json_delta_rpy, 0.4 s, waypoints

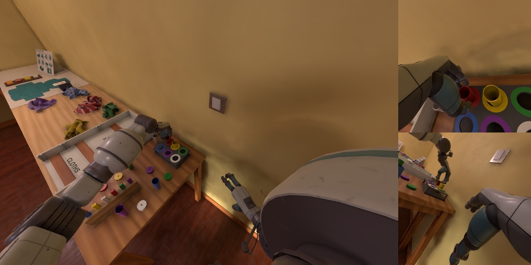R 279 -308 73, 57 -10 -82, 80 -14 58, 119, tips 21 -14 152, 30 130 154, 6 130 154. L 770 -178 90, -3 -4 -100, -77 64 0, 42, tips 21 -26 153, 33 -89 155, 9 -89 154. Camera 135 -43 742, 61 -37 -70, -52 -85 0

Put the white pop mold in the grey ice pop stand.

{"right": {"position": {"x": 0.2, "y": 0.6, "z": 0.1}, "thumb": {"thumb_x": -0.1, "thumb_y": 0.1, "thumb_z": 0.0}, "index": {"index_x": 0.0, "index_y": -0.1, "index_z": 0.0}, "middle": {"middle_x": 0.0, "middle_y": -0.1, "middle_z": 0.0}}, "left": {"position": {"x": 31.1, "y": 25.5, "z": 34.7}, "rotation": {"roll": 0.4, "pitch": -0.1, "yaw": 0.0}, "grip": 0.42, "thumb": {"thumb_x": 1.0, "thumb_y": 4.0, "thumb_z": 0.0}, "index": {"index_x": 0.0, "index_y": -4.0, "index_z": 0.0}, "middle": {"middle_x": 0.0, "middle_y": -4.0, "middle_z": 0.0}}}
